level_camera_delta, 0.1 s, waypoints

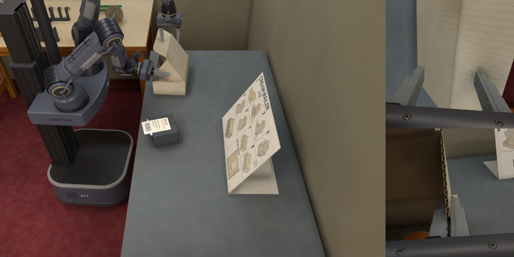R -125 972 1359, 98 18 -6, -6 0 -100, 2. L -108 851 1477, 0 100 1, -100 0 7, 66. Base. Camera 1873, 0 70 71, 100 0 0

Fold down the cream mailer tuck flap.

R501499501501500502498 L490540500501500515493 B500501500
